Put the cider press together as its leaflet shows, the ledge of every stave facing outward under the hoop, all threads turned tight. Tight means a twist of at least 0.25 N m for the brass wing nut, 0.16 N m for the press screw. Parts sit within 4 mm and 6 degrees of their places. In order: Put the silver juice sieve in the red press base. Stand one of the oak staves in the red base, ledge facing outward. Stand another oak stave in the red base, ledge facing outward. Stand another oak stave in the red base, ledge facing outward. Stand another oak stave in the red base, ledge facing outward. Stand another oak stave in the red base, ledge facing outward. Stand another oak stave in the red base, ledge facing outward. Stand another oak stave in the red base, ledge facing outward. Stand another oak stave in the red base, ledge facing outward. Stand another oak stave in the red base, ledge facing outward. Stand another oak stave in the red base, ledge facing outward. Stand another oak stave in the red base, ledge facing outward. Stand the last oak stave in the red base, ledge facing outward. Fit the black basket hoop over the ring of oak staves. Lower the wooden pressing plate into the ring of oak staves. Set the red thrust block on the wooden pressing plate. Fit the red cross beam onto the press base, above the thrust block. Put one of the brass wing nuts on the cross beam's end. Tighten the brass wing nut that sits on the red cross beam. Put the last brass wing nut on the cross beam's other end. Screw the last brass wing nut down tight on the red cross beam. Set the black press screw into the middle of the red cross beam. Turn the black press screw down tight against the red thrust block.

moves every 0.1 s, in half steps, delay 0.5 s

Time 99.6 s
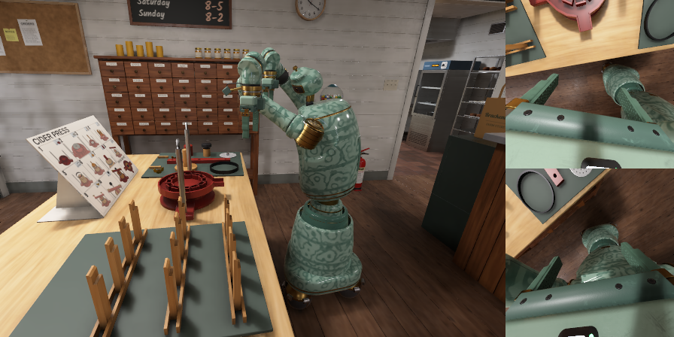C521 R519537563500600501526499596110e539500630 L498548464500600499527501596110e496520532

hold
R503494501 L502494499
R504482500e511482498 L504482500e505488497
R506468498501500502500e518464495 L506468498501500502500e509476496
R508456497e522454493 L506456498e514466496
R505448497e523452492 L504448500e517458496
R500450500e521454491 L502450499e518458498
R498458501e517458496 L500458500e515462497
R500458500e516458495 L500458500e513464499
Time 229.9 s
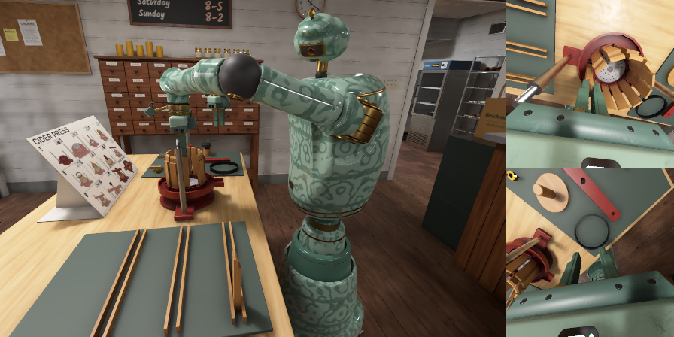C521 R462556533500600500548500588034e508503590 L443562443501600500483500599006e493501390

L500506500
L500508500
L501510502
L503512501
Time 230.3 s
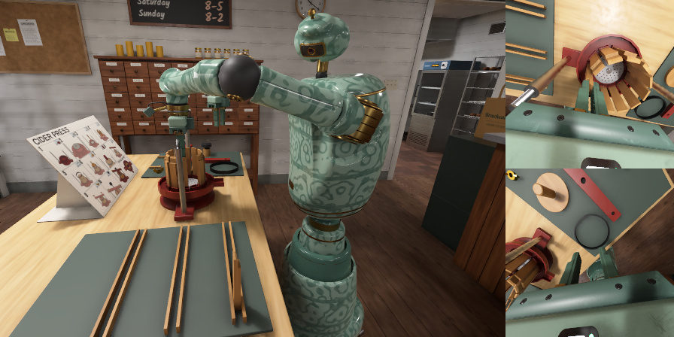C521 R462556533500600500548500588034e508503590 L443562442500600501483499599006e493501390

L502512499
L502510499
L500510500
L500510500
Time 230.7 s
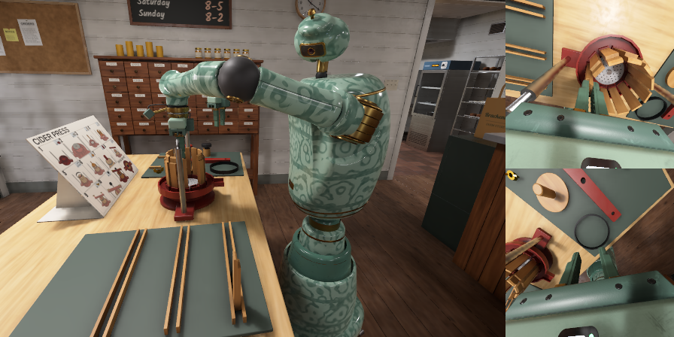C521 R462556533500600500548500588034e508503590 L443564442500600501483499599006e493502390

L500508500
L502506499
hold
hold
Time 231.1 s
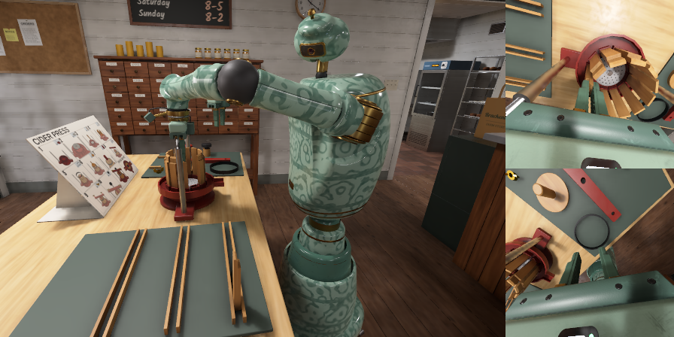C521 R462556533500600500548500588034e508503590 L443566442500600501483499598006e493504390

L500500500
L500500500500500500516
hold
hold
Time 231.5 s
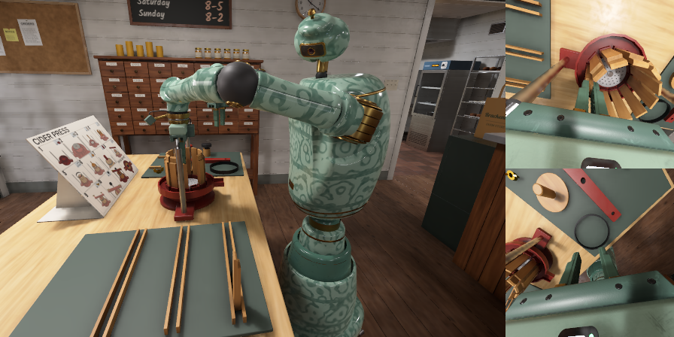C521 R462556533500600500548500588034e508503590 L443568442500600501483499599006e492504390

hold
L502494499
L502468499
L509444496500496500500
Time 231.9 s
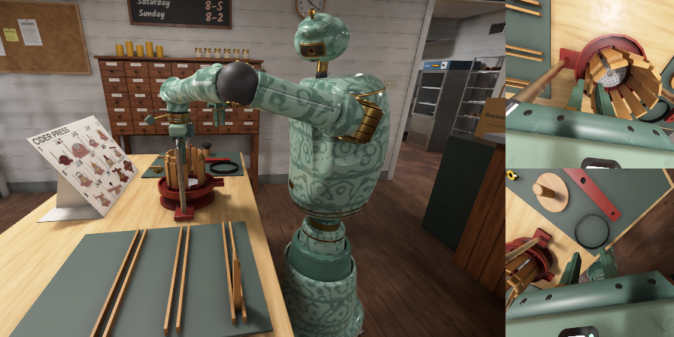C521 R462556533500600500548500588034e508503590 L443568442500600501483499599022e492504390

L540452484500484500500
L569474470500472500500
L564490466500472500500
L544498469499478498500
L535502470499482498500
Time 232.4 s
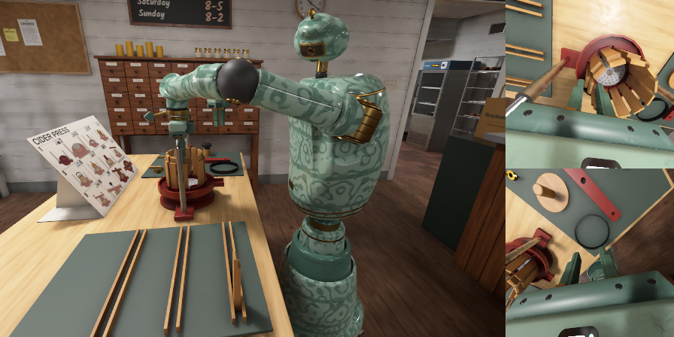C521 R462556533500600500548500588034e508503590 L443562442500600501482499598022e494501389

L531502466499482498500
L524500468502484499500
L517500468502486499504
L521500448499478498500
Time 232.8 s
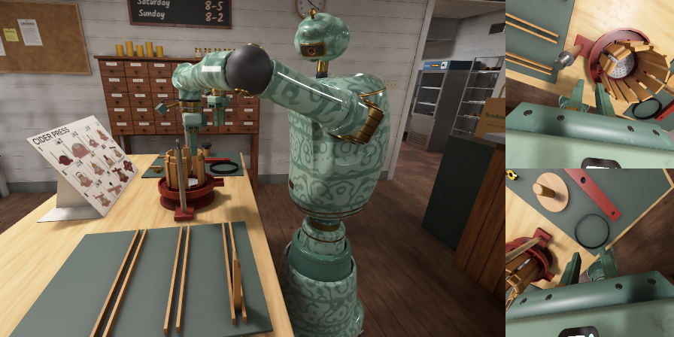C521 R462556532500600500548500588034e508503590 L456558435499600500463499593022e499497377

L531502423499468498500
L539506401500460500500
L544506391500454500500
L545506388499454498500
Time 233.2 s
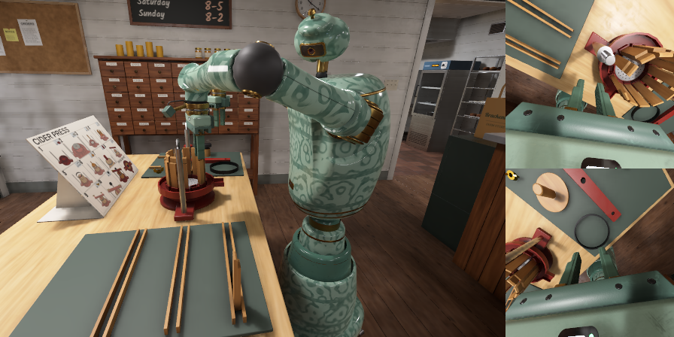C521 R462556533500600500548500588034e508503590 L461559428500600501452499588026e503497369

L543506389499454498500
L543508389499452498500e587516439
L544508386499452498500
L544506386497454499500
